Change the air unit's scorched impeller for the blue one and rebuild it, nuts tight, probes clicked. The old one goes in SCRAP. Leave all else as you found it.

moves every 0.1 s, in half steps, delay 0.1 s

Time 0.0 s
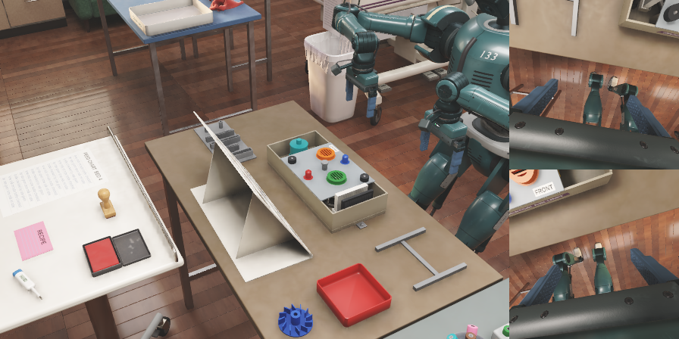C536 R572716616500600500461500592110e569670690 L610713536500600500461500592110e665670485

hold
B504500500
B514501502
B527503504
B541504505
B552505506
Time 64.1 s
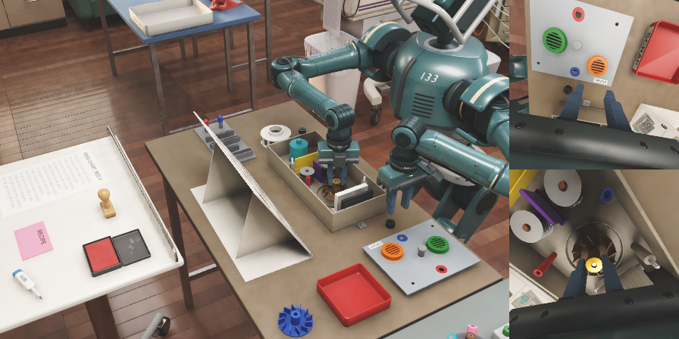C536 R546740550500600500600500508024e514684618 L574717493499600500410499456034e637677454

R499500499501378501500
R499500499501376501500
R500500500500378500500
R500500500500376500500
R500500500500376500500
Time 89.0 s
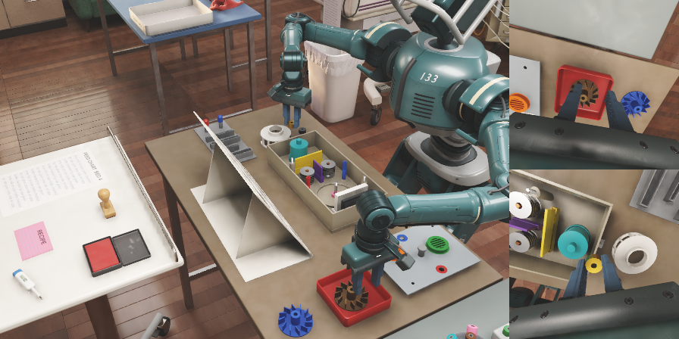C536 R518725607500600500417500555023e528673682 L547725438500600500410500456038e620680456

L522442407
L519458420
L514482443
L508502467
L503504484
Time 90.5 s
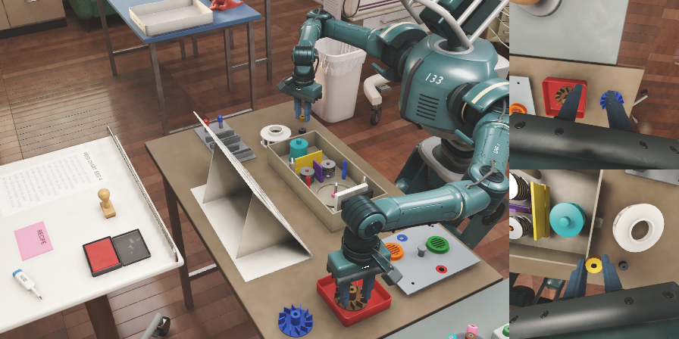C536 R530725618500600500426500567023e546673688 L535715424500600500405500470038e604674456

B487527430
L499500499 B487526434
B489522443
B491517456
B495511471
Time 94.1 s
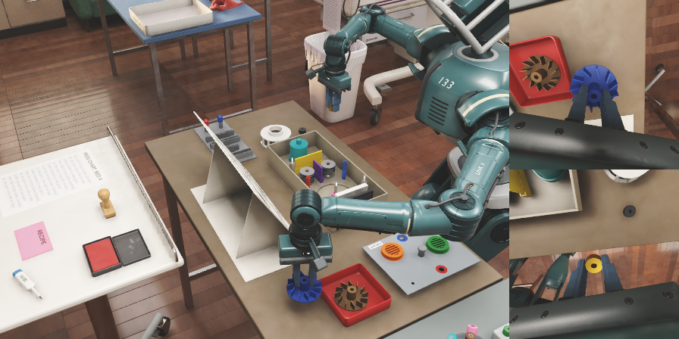C536 R554725631500600500447500585023e593673695 L516731453499600500400499497021e591682446

L564484612
L562490613
L560492616
L555490618500500500500
L551490619e468496517
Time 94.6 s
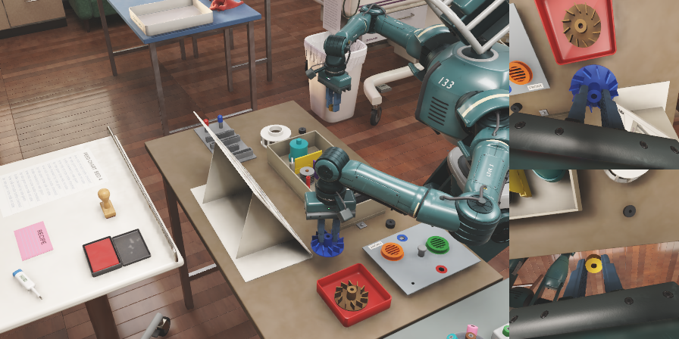C536 R554725631500600500447500585023e593673695 L532726482499600500400499497021e596682443

L547492621
L543492622
L539490624
L534490623
L530490625
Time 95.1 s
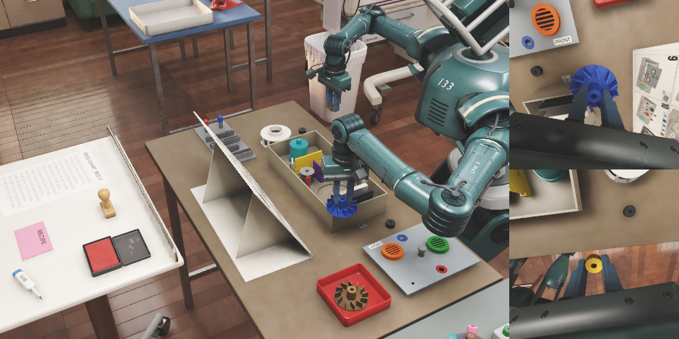C536 R554725631500600500447500585023e593674694 L544724514499600499400499497021e584682451

L527492625
L526490626e425476594
L523490626e433466598
L520492624e442472606
L521498616e453490603
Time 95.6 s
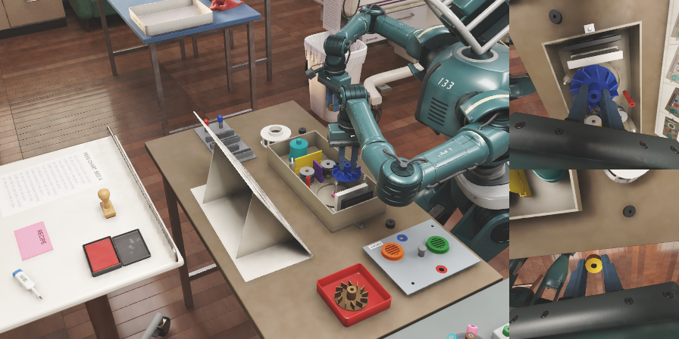C536 R554724631500600500447500585023e592674694 L552721547499600499400499497021e564678474

L517508588
L511520556
L504514525
L500506508
hold
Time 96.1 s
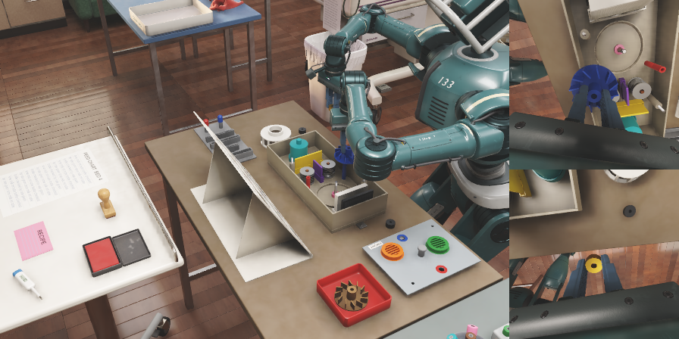C536 R554725631500600500447500585023e593673695 L556723567499600500400499497021e557678493

hold
B500499501
B502497509
B506492523
B511485540
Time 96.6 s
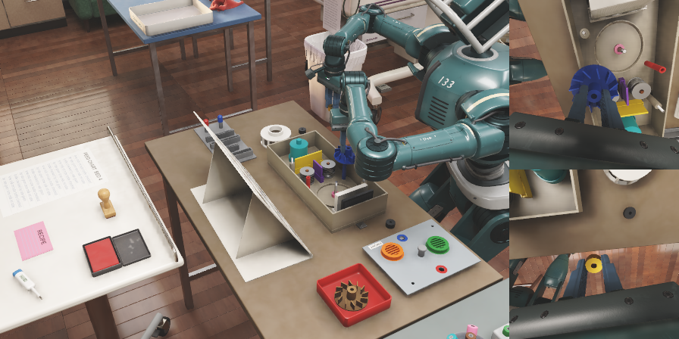C536 R552724630500600500445500584023e591673695 L556723567499600500400499495021e557678493

B514480554
B517476564
B518475569
B518474570
B517476567
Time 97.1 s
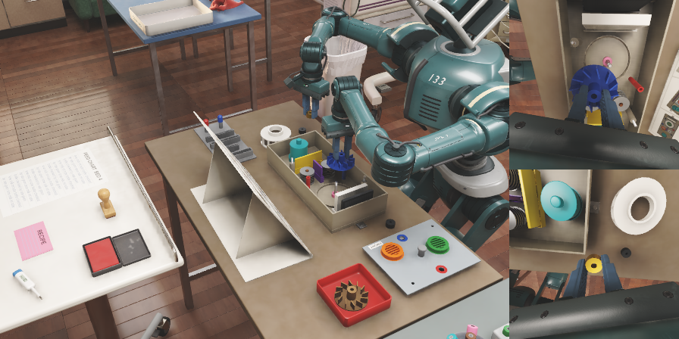C536 R532725620500600500429500570023e559673692 L549723559499600500403499474021e566678487

B516479559
B513483546
B508488532
B503495515
L503498500
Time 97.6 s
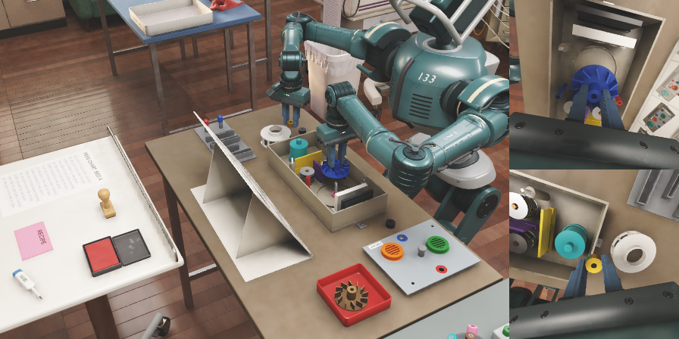C536 R517725608500600500417500556023e529673683 L545723551500600500410500457021e575678483

hold
hold
hold
hold
L501520496
L501540493
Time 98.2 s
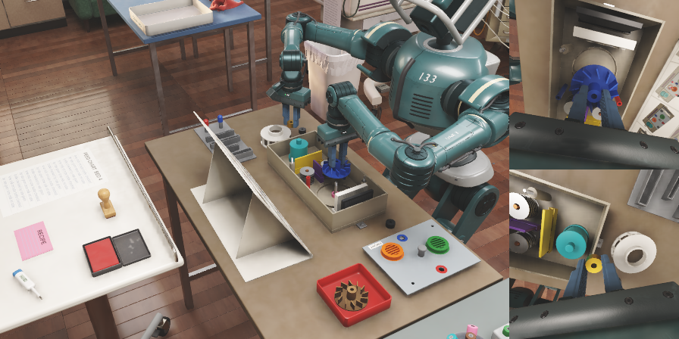C536 R518725608500600500417500556023e528673682 L545723551499600500409499458021e576678483

L503546494
L501540499
L500528500
L500518500
L499508499
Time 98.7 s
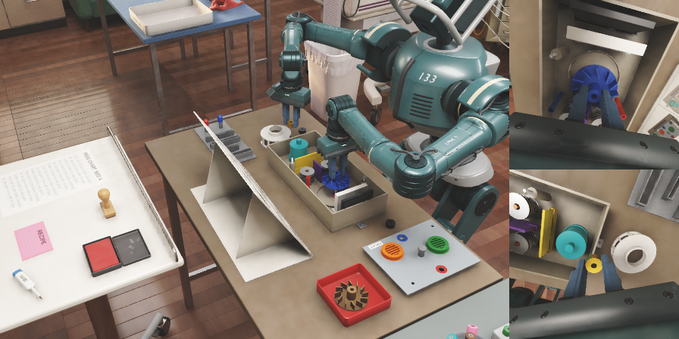C536 R518725608500600500417500556023e528673682 L546733550500600500409499458021e577683482

L500504500
hold
hold
L500512500501500499500
L500528500
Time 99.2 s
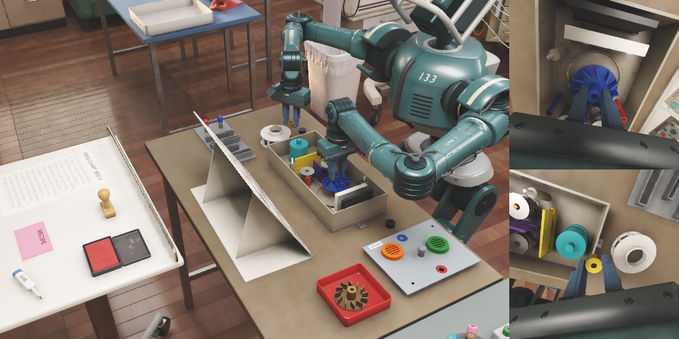C536 R518725608500600500417500556023e528673682 L545734550499600500409499457021e577684482

L500536500
L499534501
L499526501
L499520501
hold
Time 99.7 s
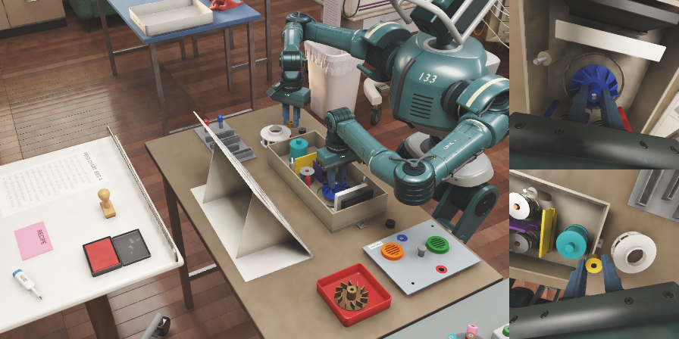C536 R518725608500600500417500556023e528673682 L546742550500600500409500457021e578688482

hold
hold
L499500501500500500512
hold
hold
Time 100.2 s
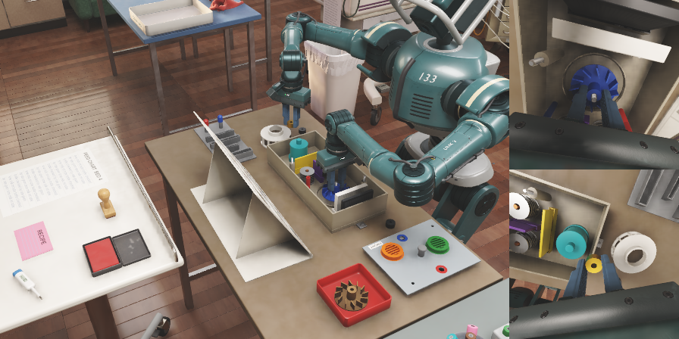C536 R518725608500600500417500556023e528673682 L545743550500600500409500458027e578689482

hold
L501490499
L500470500
R506500487500496500500 L501450499
R519502464500488500500 L503438497
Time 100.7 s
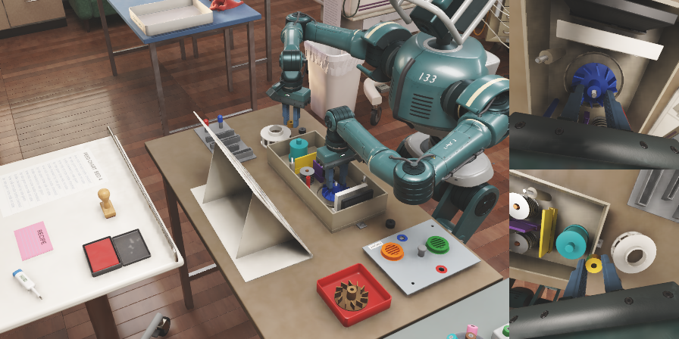C536 R518725608500600500417500556023e528673682 L545739550500600500409500457033e578687482

R534506433500476500500 L513438480
R545506409500466500500 L533444454
R553506394500460500500 L552462428
R557508390500458500500e454494375 L565486410
R557508390500458500500 L570506404
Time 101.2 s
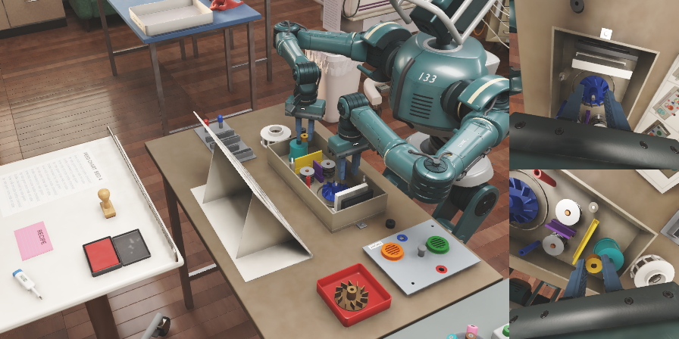C536 R528726587500600500405500532023e517674664 L553726539500600500409500458033e584680474

R555508391499458499500 L572516406
R555508391499458499500 L572520403499498499500
R554508393497460500500 L572522403
R549506407499464501500 L570522404e647496460
R538504432500470500500 L572522406500500500500e649488478
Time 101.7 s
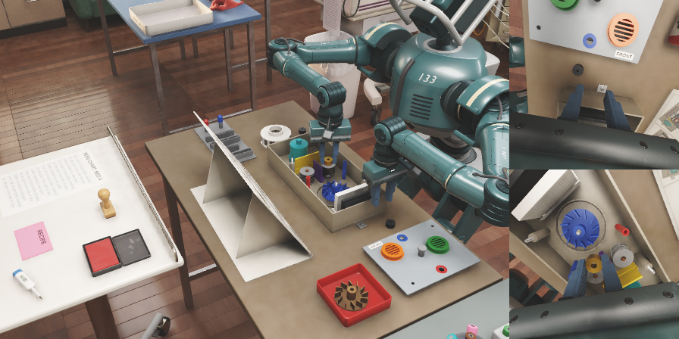C536 R543728558500600500400500494023e512674629 L572730513500600500410500457033e616682456

R521502459500482500500 L570520407
R508502483499492499500 L569520406
L560516419
L545512441
L526508462
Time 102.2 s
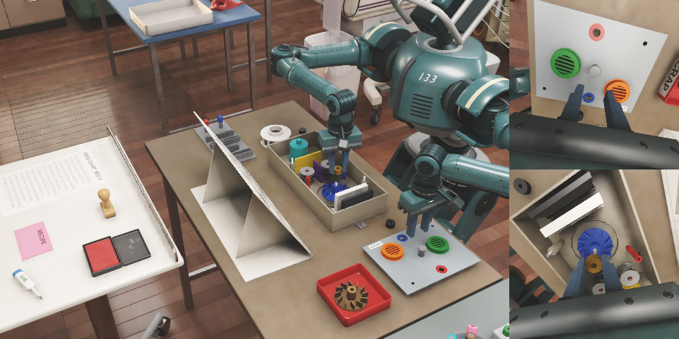C536 R547729550500600500402500483023e514674618 L589735490499600500410500457033e654679455

L510504482
hold
hold
L500500500
hold
R500510500 L500512500
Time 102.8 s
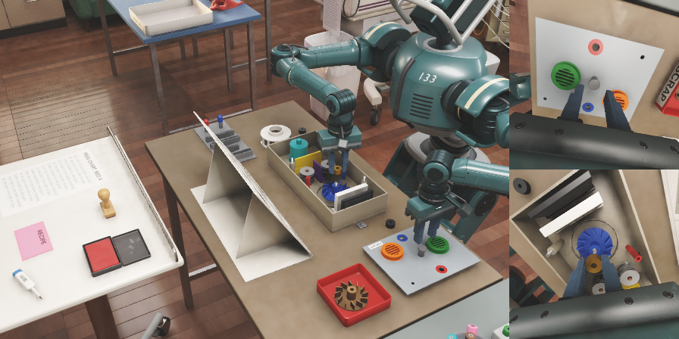C536 R546729550500600500401500483023e514674618 L592736486500600500410500457033e661677456

R497532500 L499534501
R497544500 L499550501
R500542500 L500552500
R500532500 L500538500
R500524500 L500518500
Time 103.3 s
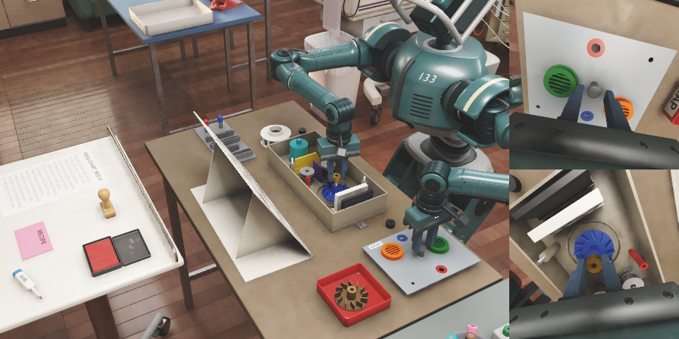C536 R546736550501600500401500483023e514678618 L591745486500600500410500457033e659679456

R500516500 L500504500
hold
hold
hold
L500500500500500500467
hold
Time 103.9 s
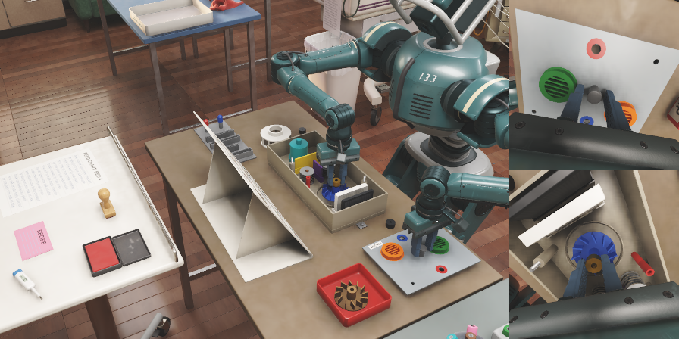C536 R546740550501600500401500483023e514680618 L591747486500600500410500457033e659679456

hold
hold
hold
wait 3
R500504500500550503500
R500504500499600501500
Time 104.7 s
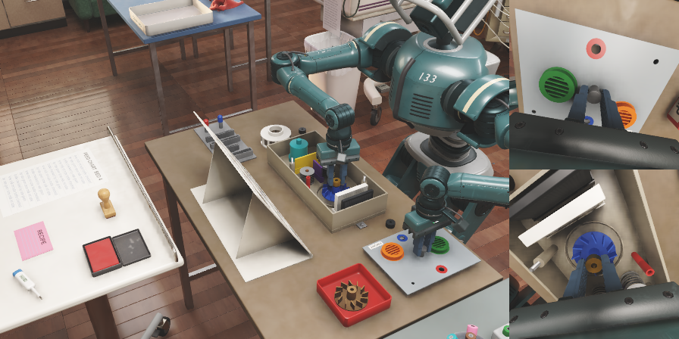C536 R546740550501600500401500483023e514680618 L592747486500600500410500457021e659679456

R500504500500622500500
R500504500500624500500
R500504500500624500500
R500504500500624500500
R500502500500624500500
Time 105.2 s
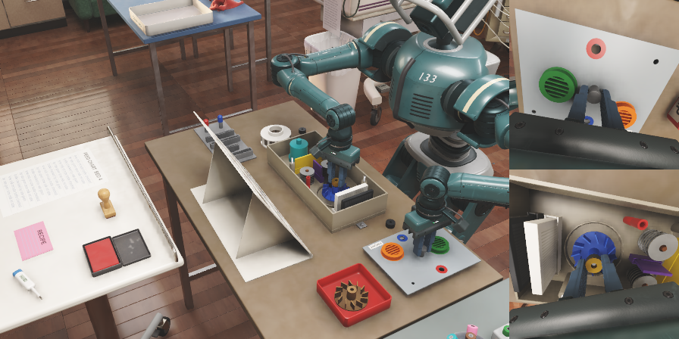C536 R546740550500600500434500575023e514682618 L592747486500600500410500457021e659679456

R499502501500624500500e499504504
R499502501500626500500
R499502501500624500500
R499502501499624501500
R499502501499624501500
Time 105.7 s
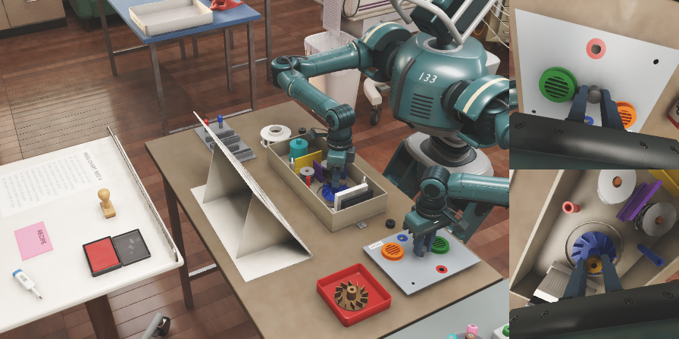C536 R546740550500600500538500592023e514684618 L592747486500600500410500457021e659679456

R499502501499624501500
R499502501500624500500
R499502501500624500500
R500502503499624501500
R500502503499624501500
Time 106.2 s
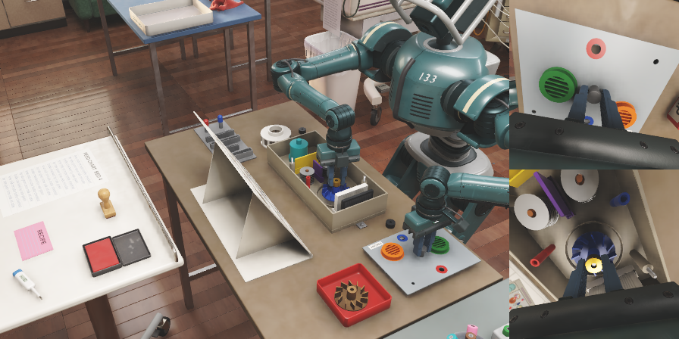C536 R546740550500600500600500506023e514687618 L592747486500600500410500457021e659679456

R500502503500622500500
R500502503500624500500
R500502503500624500500
R501502501500622500500
R501502501500622500500
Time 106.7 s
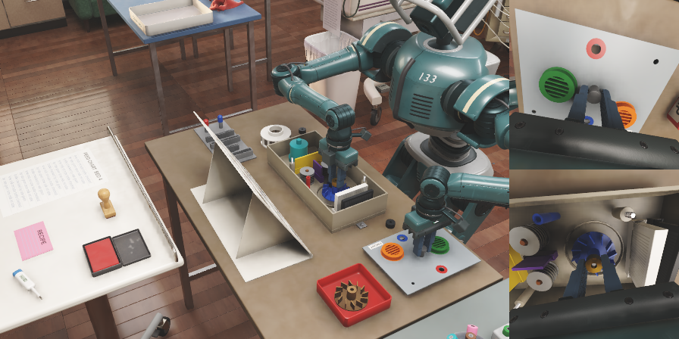C536 R546740550500600500548500412023e515690618 L591747486500600500410500457021e659679456

R501502501499624499500
R501502501500608500510e501508501
R501502501500524500507
R500500500500434500500
R500498500500386500500
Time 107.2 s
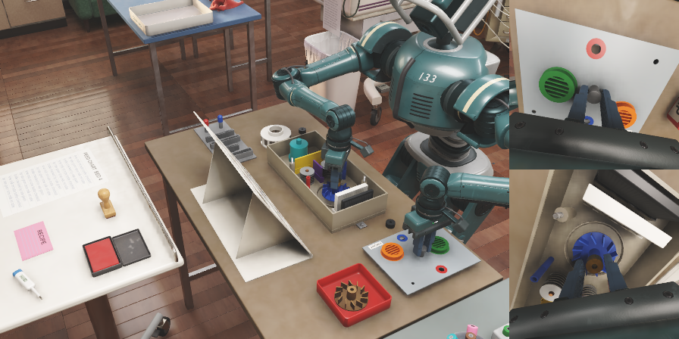C536 R546740550500600500467500406033e515693618 L591747486500600500410500457021e659679456

R500500500500378500500
R500500500500376500500
R500500500500376500500
R500500500500376500500
R500500500501378499500
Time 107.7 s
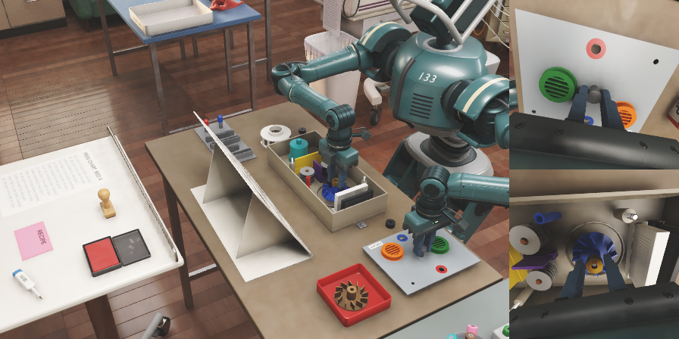C536 R546740550500600500568500426030e515689618 L591747486500600500410500457021e659679456

R500498500501378499500
R500500500500376500500
R500500500500376500500
R500500500500378500500
R500500500500376500500
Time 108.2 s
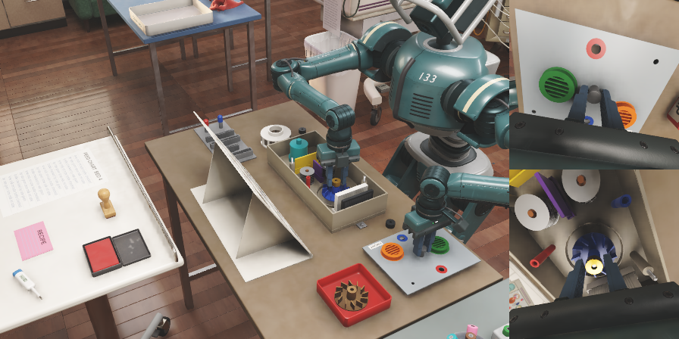C536 R546740551500600500596500529030e514686618 L591747486500600500410500457021e659679456

R500500500500376500500
R500500500500378500500
R500500500500378500500
R500500500501376501500
R500500500501376501500
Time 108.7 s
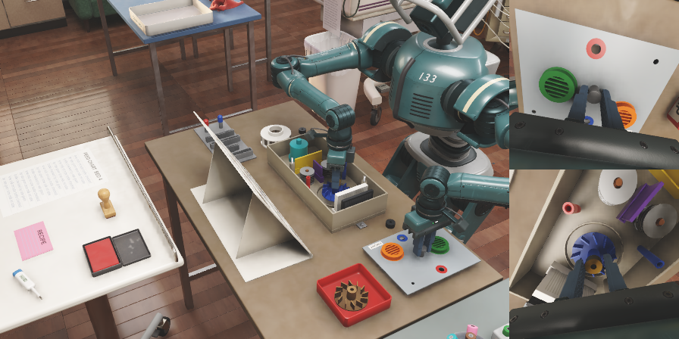C536 R546740551500600500516500599030e514683618 L591747486500600500410500457021e659679456

R500500500501376499500
R500500500501378499500
R500500500500378500500
R500500500500378500500
R500500500500376500500
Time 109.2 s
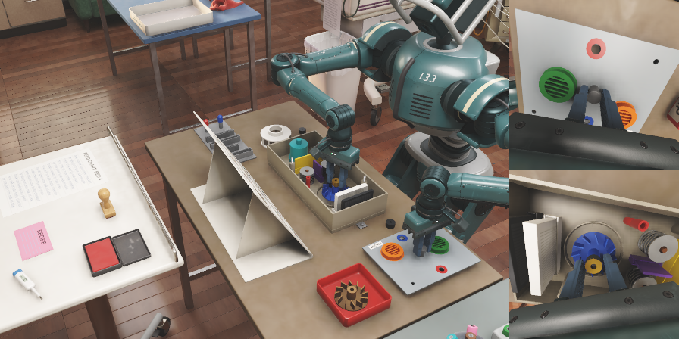C536 R546740550500600500418500557030e514681618 L591747486500600500410500457021e659679456

R500500500500392500470
R500500500500476500500
R500500500500568500500
R500500500500614500500
R500500500500622500500
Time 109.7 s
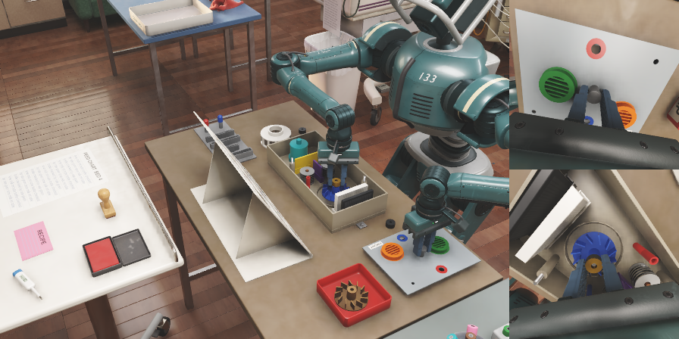C536 R546740550500600500402500518024e514680618 L591747486500600500410500457021e659679456

R500500500500624500500
R500500500500624500500
R500500500500622500500
R499500501500622500500
R499500501500624500500
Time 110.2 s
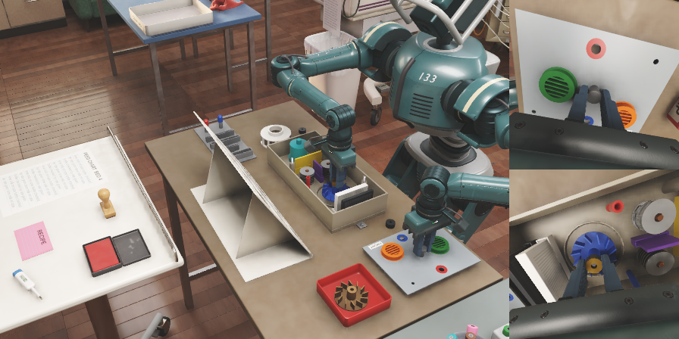C536 R546740550500600500473500596024e514683618 L591747486500600500410500457021e659679456

R499500501500624500500
R499500501500624500500e500500500
R499500501500624500500
R499500501500624500500
R499500501499622501500
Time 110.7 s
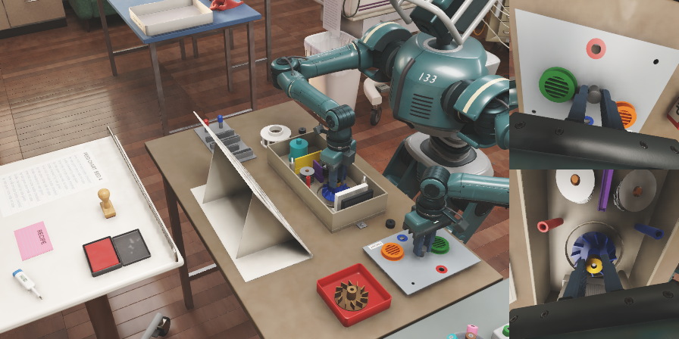C536 R546740550500600500575499566024e514684618 L592747486500600500410500457021e659680456

R500498503499624501500
R500498503500624500500
R500498503500622500500
R500498503500622500500
R500498503500622500500
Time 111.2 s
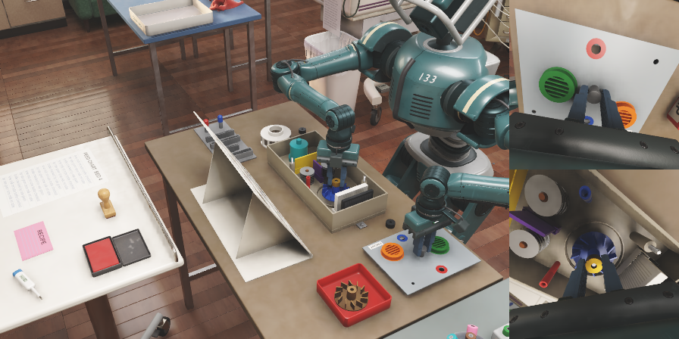C536 R546740550500600500592500461024e514687618 L591747486500600500410500457021e659679456

R500498503500622500500
R501498501500624500500
R501498501500624500500
R501498501500622500500
R501498501500606500510
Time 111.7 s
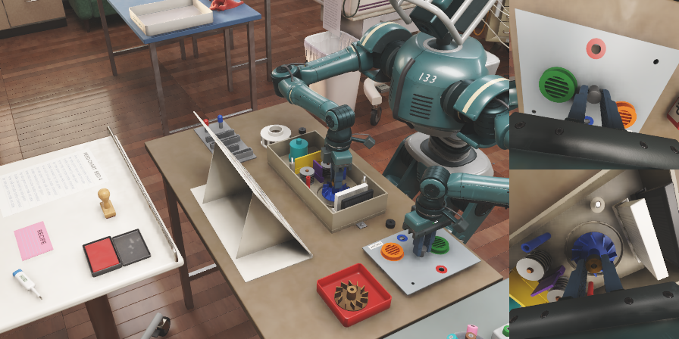C536 R546740550500600500505500400024e515691618 L591747486500600500410500457021e659679456

R501498501500524500506
R501498501500434500500
R500500500500386500500
R500500500500376500500
R500500500500376500500
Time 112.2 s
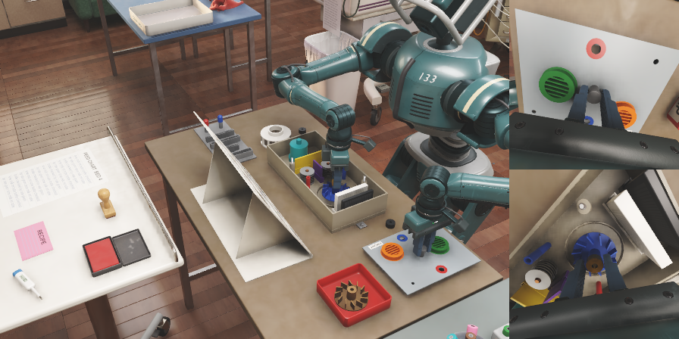C536 R546740550500600500507500400030e515691618 L591747486500600500410500457021e659679456

R500500500500378500500
R500500500500378500500
R500500500500386500500
R500500500500428500500
R500500500500472500500
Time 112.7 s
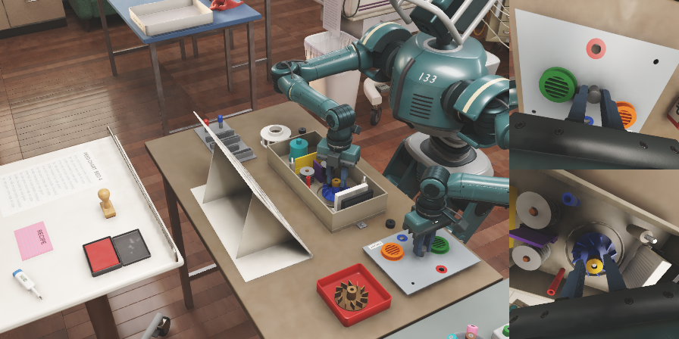C536 R546740551500600500592500461030e514687618 L591747486500600500410500457021e659680456

hold
hold
R500500500500450500500
R500500500500400500500
R500500500500380500500
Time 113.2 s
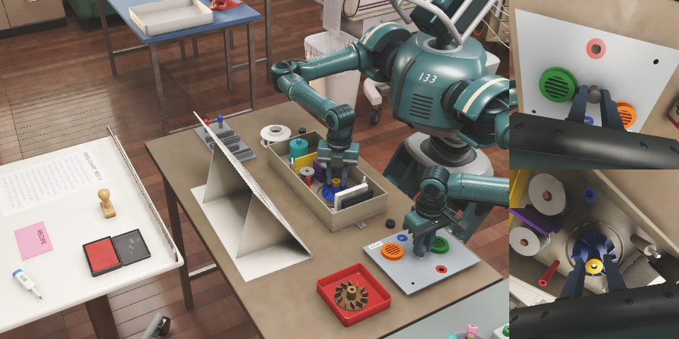C536 R546740551500600500599500486030e514687618 L591747486500600500410500457021e659680456

R500500500500378500500
R500500500500378500500
R500500500501378501500
R500500500501376501500
R500500500501378499500
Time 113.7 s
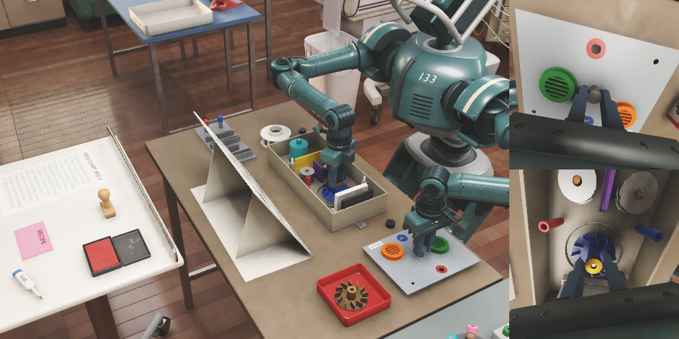C536 R546740551500600500557500582030e514684618 L591747486500600500410500457021e659680456

R500500500501378499500
R500500500500378500500
R500500500500376500500
R500500500500376500500
R500500500500378500500
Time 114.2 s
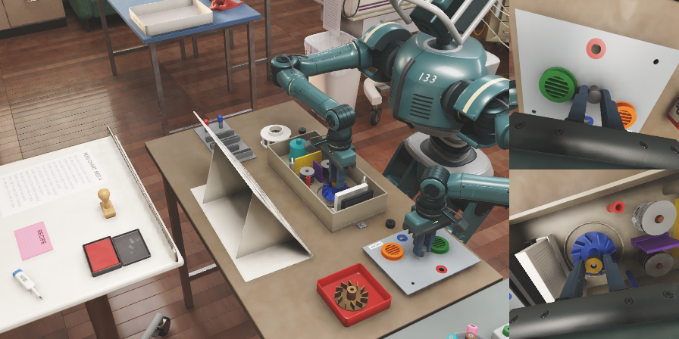C536 R546740551500600500450500587030e514682618 L591747486500600500410500457021e659680456

R500500500501394501470
R500500500500478500500
R500500500500566500500
R500500500500612500500
R500500500500622500500
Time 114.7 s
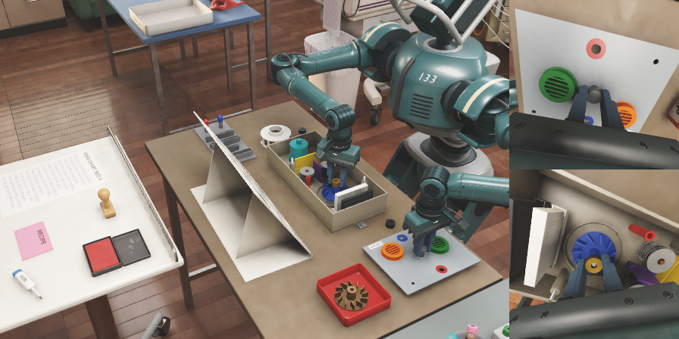C536 R546740550500600500419500558024e514681618 L591747486500600500410500457021e659680456

R500500500500624500500
R499500501500624500500
R499500501500624500500
R499498501499624501500
R499498501499622501500e499502504
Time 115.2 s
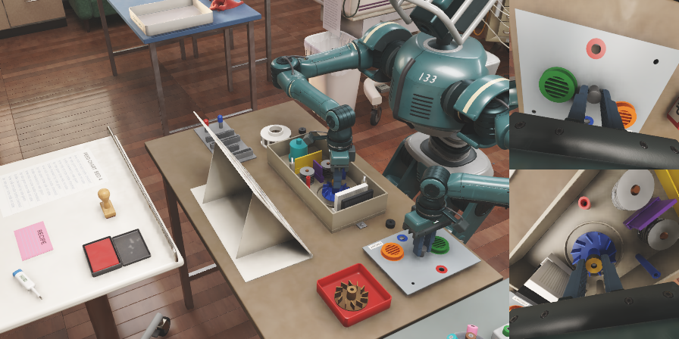C536 R546740550500600500517500598024e514684617 L592747486500600500410500457021e659680456

R499498501499622501500
R499498501499624501500
R499498501499624501500
R500498503500622500500
R500498503500624500500
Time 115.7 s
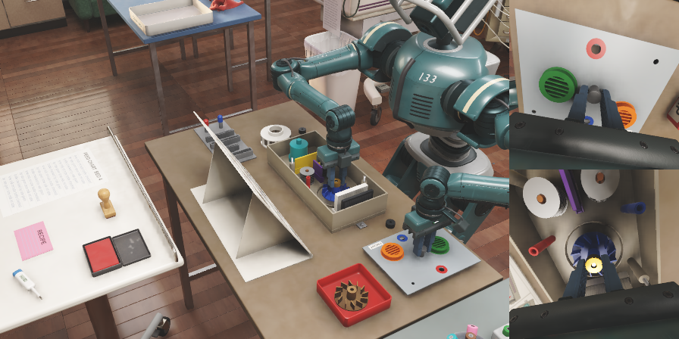C536 R546740550500600500596500528024e514686618 L591747486500600500410500457021e659679456

R500498503500624500500
R500498503499624501500
R500498503499624501500
R500498503500622500500
R501498501500622500500
